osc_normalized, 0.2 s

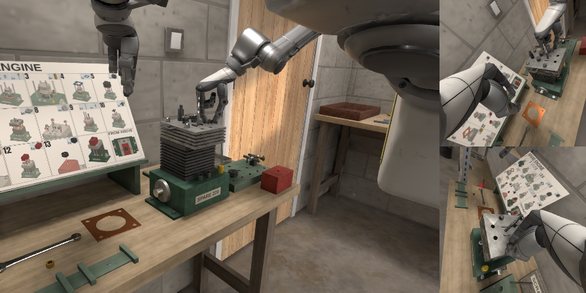R 609 -69 256, -1 0 -100, 67 74 -1, 3, tips 16 37 134, 17 64 136, 7 47 72, -11 44 64. L 595 194 351, 0 0 -100, -82 57 0, 11, tips 15 -31 134, 17 -70 136, 6 -47 80, -11 -43 71. Base. Camera 42 512 422, 64 -71 -29, -73 -68 6

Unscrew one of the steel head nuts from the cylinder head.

[0.003, -0.008, -0.001, -0.004, -0.001, -0.604, 0.92, -0.001, -0.008, 0.001, 0.000, 0.008, 0.001, 0.000, 0.000, 0.000, 0.000, 0.000, 0.000, 0.001, -0.009, 0.001, 0.000, 0.000, 0.000, 0.79, 0.000, 0.000, 0.000, 0.000, 0.000, 0.000, 0.000, 0.000, 0.000, 0.000, 0.000, 0.000, 0.000, 0.000, 0.000]
